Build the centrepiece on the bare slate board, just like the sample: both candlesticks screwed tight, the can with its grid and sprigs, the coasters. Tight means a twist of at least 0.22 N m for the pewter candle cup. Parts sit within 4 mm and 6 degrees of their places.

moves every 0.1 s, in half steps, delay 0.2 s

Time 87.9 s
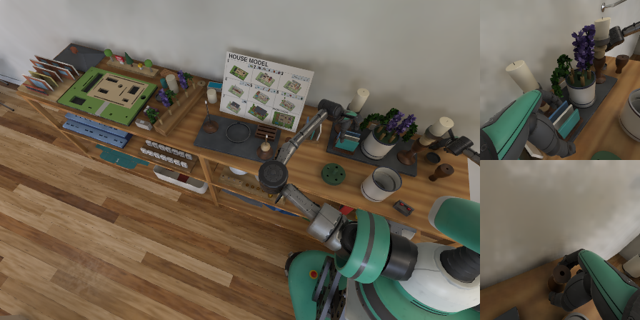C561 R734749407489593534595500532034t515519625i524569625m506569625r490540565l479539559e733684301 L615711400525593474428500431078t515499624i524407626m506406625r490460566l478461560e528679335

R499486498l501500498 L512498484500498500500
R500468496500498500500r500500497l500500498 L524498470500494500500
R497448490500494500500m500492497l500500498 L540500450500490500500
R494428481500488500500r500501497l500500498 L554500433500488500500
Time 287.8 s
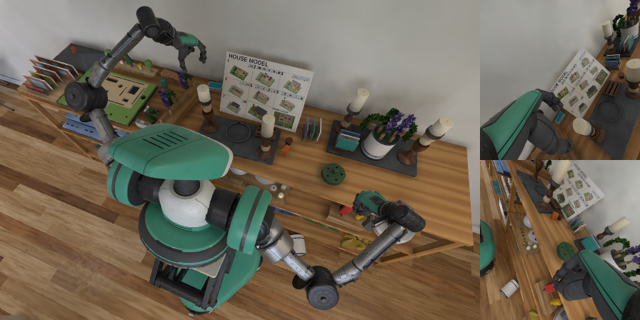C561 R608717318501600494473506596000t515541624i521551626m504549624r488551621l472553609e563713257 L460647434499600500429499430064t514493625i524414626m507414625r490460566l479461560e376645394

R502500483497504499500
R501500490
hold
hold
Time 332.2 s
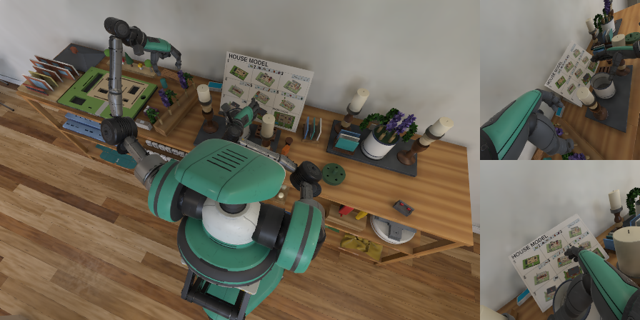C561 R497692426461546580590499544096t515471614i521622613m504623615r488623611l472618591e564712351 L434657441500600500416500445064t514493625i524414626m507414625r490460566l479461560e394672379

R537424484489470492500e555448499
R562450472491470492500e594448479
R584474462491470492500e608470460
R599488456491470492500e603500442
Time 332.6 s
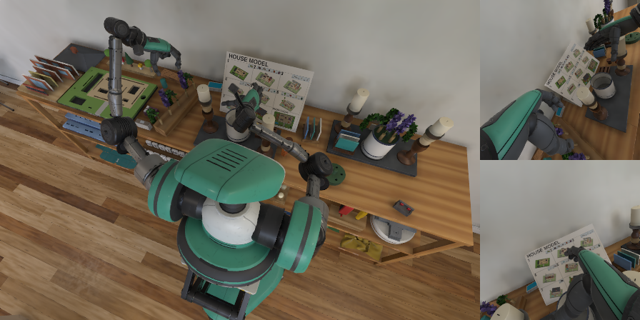C561 R502674423448554566578499562096t515471614i521622613m504623615r488623611l472618591e570699354 L433657441500600500416500445064t514493625i524414626m507414625r490460566l479461560e394672379

R603498455490470490500e594518431
R603502455491472489500e586520424
R597510457491472489500e570530424
R592526460491470489500e557538422
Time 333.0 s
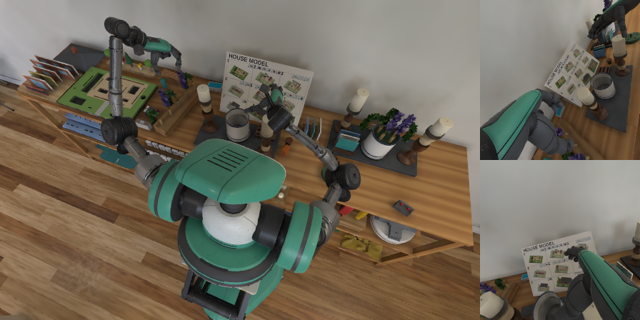C561 R522672414439562550563499578096t515471614i521622613m504623615r488623611l472618591e592697343 L434657441500600500416500445064t514493625i524414626m507414625r490460566l479461560e394672379

R586546465491470489500
R577566470493472488500
R572578473493472488500
R568584473495470487500
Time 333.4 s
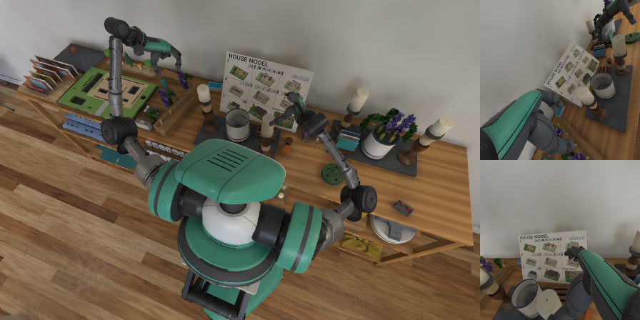C561 R540679405436569533545499589096t515471614i521622613m504623615r488623611l472618591e605704326 L434657441500600500416500445064t514493625i524414626m507414625r490460566l479461560e394672379

R568584473495470487500
R568584473497470486500
R569584475498472488500
R566586474498472488500
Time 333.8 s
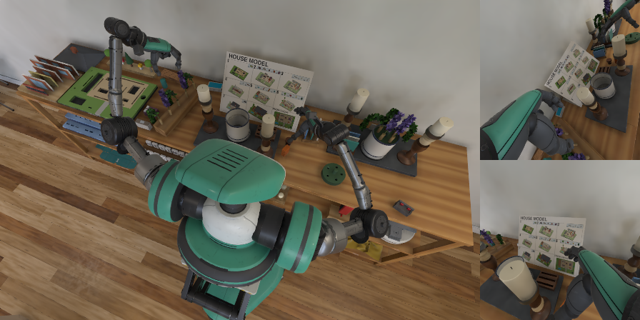C561 R555697398437576517525499597096t515471614i521622613m504623615r488623611l472618591e612710307 L434657441500600500416500445064t514493625i524414626m507414625r490460566l479461560e394672379

R564582475498472488500
R560576476499474487500
R549562481500478488500
R535544485500484491500
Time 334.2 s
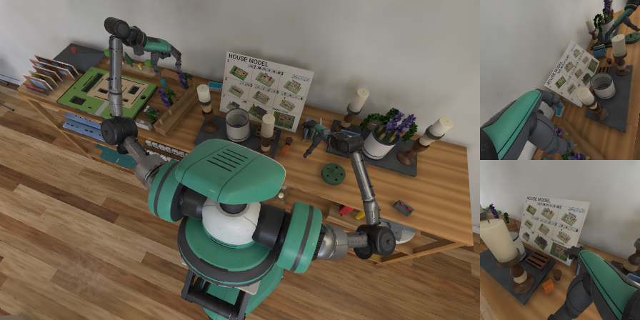C561 R568715393441581504505499600096t515471614i521622613m504623615r488623611l472618591e614712293 L434657441500600500416500445064t514493625i524414626m507414625r490460566l479461560e394672379

R520526491499490494500
hold
R502502499
hold
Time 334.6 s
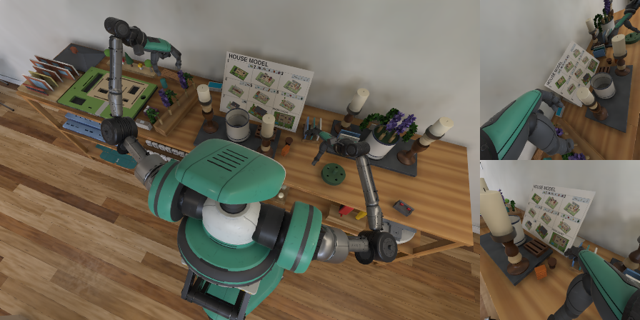C561 R575723390446584498495499600096t515471614i521622613m504623615r488623611l472618591e614712288 L434657441500600500416500445064t514493625i524414626m507414625r490460566l479461560e394672379

hold
Rt500501500i501499501
Rt500503502i501496504m500498502r499493503l500500501
Rt502508506i502490508m501493506r499460506l501484511
Rt500512508i502487509m502488509r501427484l504447513
Rt500513507i502488507m502486508r502430459l507425486
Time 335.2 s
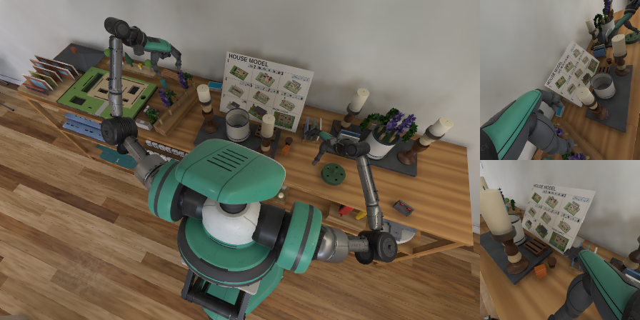C561 R575723390446584498495499600096t515473615i522620616m504622616r487618613l472618592e614712288 L434657441500600500416500445064t514493625i524414626m507414625r490460566l479461560e394672379

Rt501509504i501492504r502459454l505442459
Rt500505502l503473460
Rr501498488l501497478
Rt499501500
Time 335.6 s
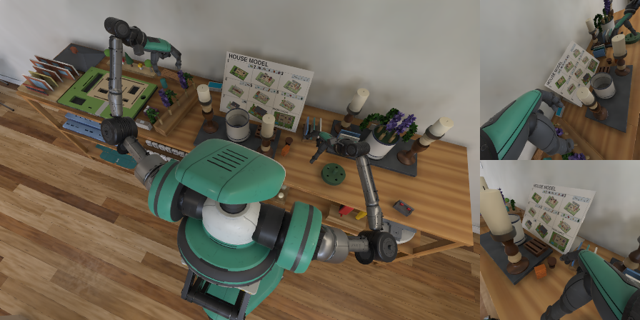C561 R575723390446584498495499600096t516486623i524607624m506607625r489540574l478539573e614712288 L434657441500600500416500445064t514493625i524414626m507414625r490460566l479461560e394672379

R502498499t499505501i500492501m500494500r500501497l501501496
R509498495500496496500t499511501i500487501m500488500
R517496490501492490500t500515502i500486501m500487501
R527494483502488483500t500512501i500488500m500487501
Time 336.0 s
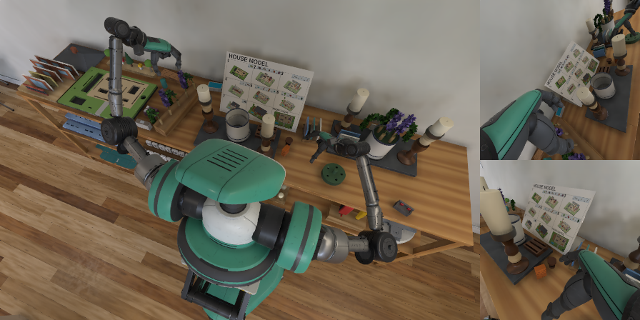C561 R575723389446584498495500600096t515489623i524601625m506603625r490540567l479539560e614712288 L434657441500600500416500445064t514493625i524414626m507414625r490460566l479461560e394672379

R537492477502484478500i500488500m500488500
R546492472504480475500i500489500m500488500
R550492470505478472500t500502498i500489500m500488500
R550492470504478470500t500507499i500495500m500495500
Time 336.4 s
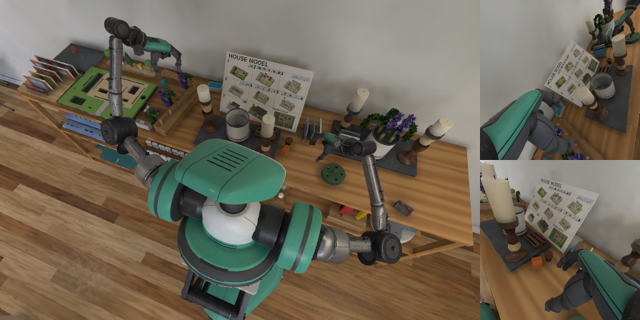C561 R582722385458590494485499599066t515504626i524584626m506587625r490540566l479539560e615709287 L434657441500600500416500445064t514493625i524414626m507414625r490460566l479461560e394672379

R550490470507478471500t500510500i500496500m500495500
R549492468509478472500t500511500m500497500
R550496467509478472500t500506500i500495499m500494499r500500499
R549500468509480474500t500500499i500499500m500499500r500499500
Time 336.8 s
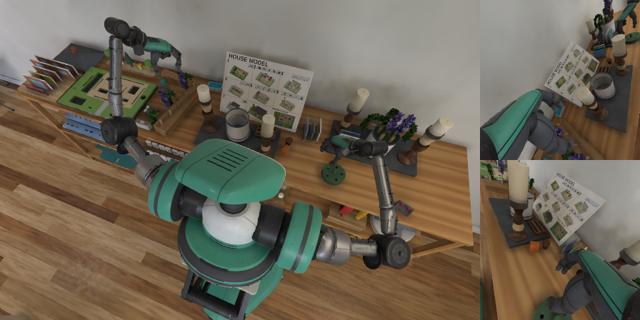C561 R594721379478597493469500595050t515512624i524576626m506578625r490540566l479539560e617704283 L434657441500600500416500445064t514493625i524414626m507414625r490460566l479461560e394672379

R542506472509482479500t500503500i500501500r500499500
R529514479506486483500t501513499i500496500m500495499r500500499l500500499
R520522486505490488500t500501500i500501500m501500500r500501500l500499500e500478475
R510522494t500499500m500501500
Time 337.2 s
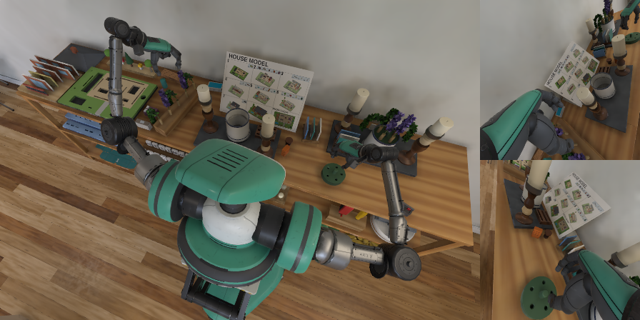C561 R604721373496600498456500590043t515516624i524575625m506575625r490540566l479539560e618697274 L434657441500600500416500445064t514493625i524414626m507414625r490460566l479461560e394672379

R503518498r500500501l500500501
hold
hold
hold
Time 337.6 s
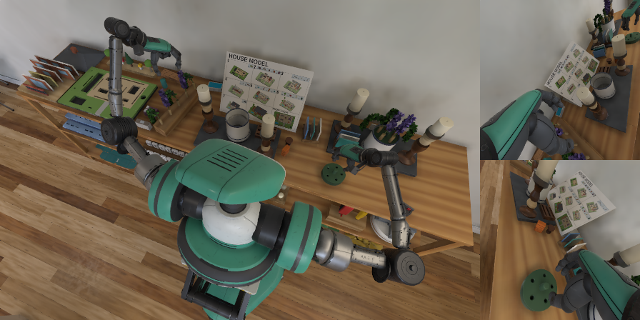C561 R606726372500600500453500588042t515518624i524575625m506575625r490540566l479539560e618695271 L434657441500600500416500445064t514493625i524414626m507414625r490460566l479461560e394672379

R499510498
R499524498
R500540500502498499500
R500548500
R500552500
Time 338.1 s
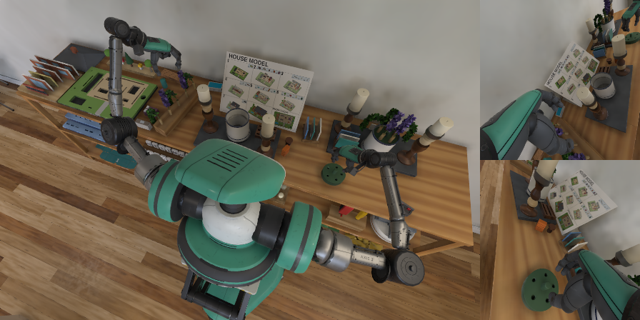C561 R605728372500600500453500589042t515518624i524575625m506575625r490540566l478539560e618695270 L434657441500600500416500445064t514493625i524414626m507414625r490460566l479461560e394672379

R500546500
R500536500
R500522500
R500510500
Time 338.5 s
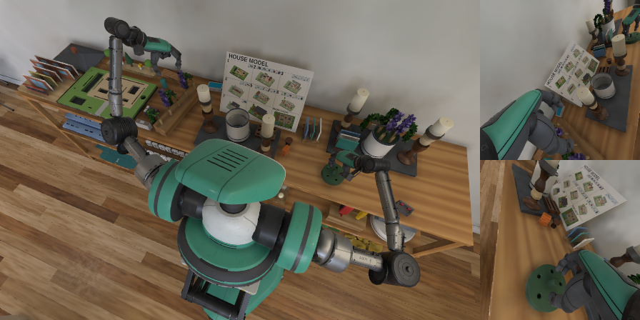C561 R605738372500600500453500588042t515518624i524575625m506575625r490540566l478539560e616699269 L434657441500600500416500445064t514493625i524414626m507414625r490460566l479461560e394672379

hold
hold
hold
Rt500506500i500495500m500495500
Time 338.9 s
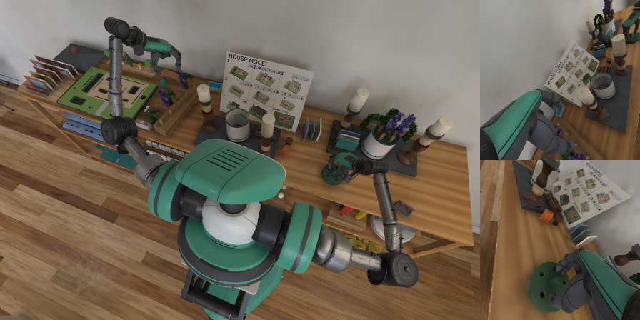C561 R606741372500600500453500588042t515518624i524575625m506575625r490540566l478539560e616700269 L434657441500600500416500445064t514493625i524414626m507414625r490460566l479461560e394672379

hold
Ri500495500m500495500
Rt500504500i500495500m500495500
Rt500504500i500495500m500495500
Ri500495500m500495500
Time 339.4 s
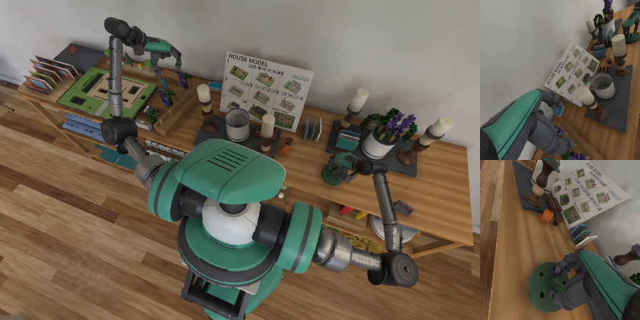C561 R606741372500600500453500588031t515524624i524570625m506570625r490540566l478539560e616700269 L434657441500600500416500445064t514493625i524414626m507414625r490460566l479461560e394672379

Rt500504500i500495500m500495500
Rt500504500i500495500m500495500
Rt500504500i500495500m500495500
Rt500504500i500495500m500495500
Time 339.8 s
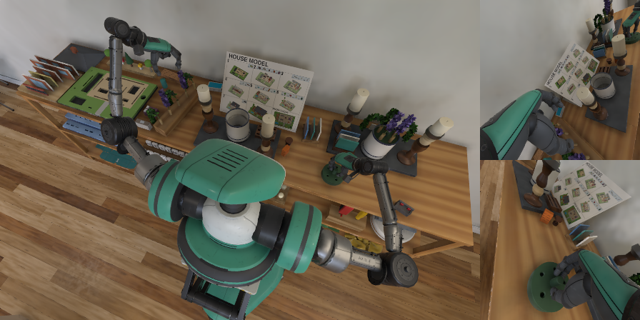C561 R606741372500600500453500588020t515528624i524564625m506564625r490540566l478539560e616700269 L434657441500600500416500445064t514493625i524414626m507414625r490460566l479461560e394672379

Rt500504500i500495500m500495500
Rt500504500i500498500m500495500
Rt500501500i500498500m500499500
Rt500506498i499496498m500498498r500500499l500500499
Rt501511497i499494498m500496498r500500497l501500497
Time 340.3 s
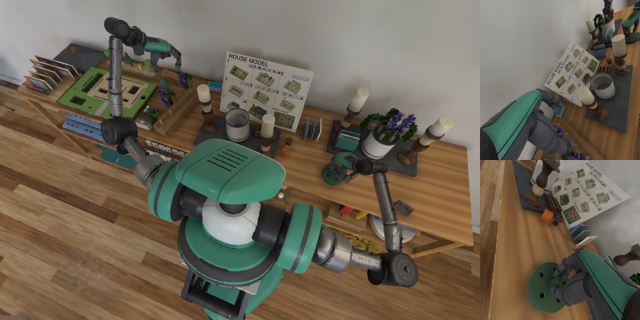C561 R606741372500600500453500588012t515531625i524559626m506557626r490540566l478539560e616700269 L434657441500600500416500445064t514493625i524414626m507414625r490460566l479461560e394672379

Rt501514495i499493497m500495497
R499494498t501513496r500500497l501501497
R499486498t501513496i498492498m500494498r500500497l501500497
R500466500500502500500m500494498r500500497
R503444501500504500500r500500497l500500498
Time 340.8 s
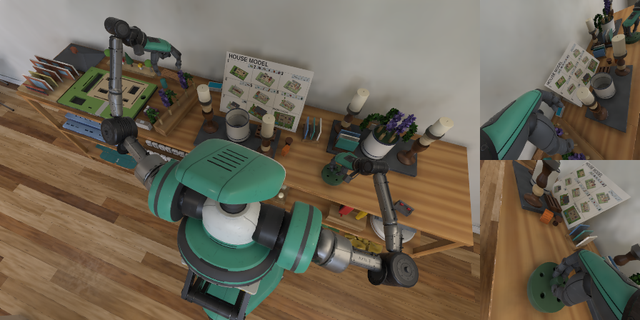C561 R605741372500600500453500588010t515533624i524558625m506557625r490540563l479540557e616700269 L434657441500600500416500445064t514493625i524414626m507414625r490460566l479461560e394672379

R506422499500508500500
R511406499500514500500r500501497l500500498
R513394499500518500500
R515388498500522500500r500501498l500501498
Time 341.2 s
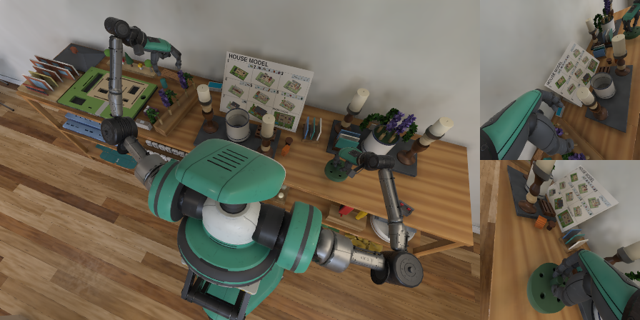C561 R606728372500600500457500590010t515533624i524558626m506557625r490540560l479540554e617696269 L434657441500600500416500445064t514493625i524414626m507414625r490460566l479461560e394672379

R515388498498522501500e509466516
R516388500500522500500r499501498
R516386500500522500500
R516386500500524500500r500501499l500501499
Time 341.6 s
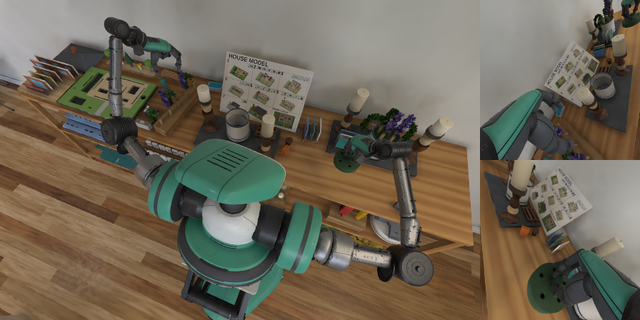C561 R610705372500600500471500596010t515533624i524558626m506557625r490541557l478541552e619687271 L434657441500600500416500445064t514493625i524414626m507414625r490460566l479461560e394672380

R516386500500522500500
R516386500499522498500t502513496r500502499
R513390499499522498500
R512398500502520499500e500452553
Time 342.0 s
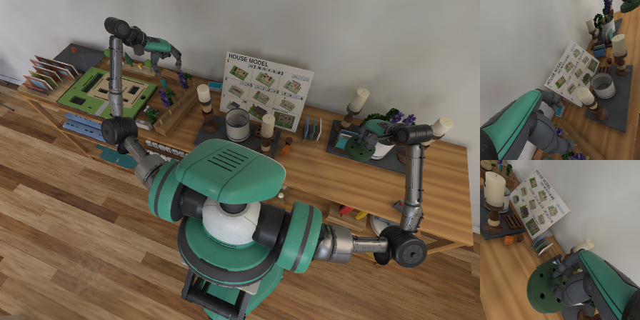C561 R613682372500600500487500599010t515533624i524558626m506557625r490542556l478541551e621689284 L434657441500600500416500445064t514493625i524414626m507414625r490460566l479461560e394672380

R511416499502516499500e500444528
R508440498502510499500e499454507
R503466498500506500500e499472503
hold
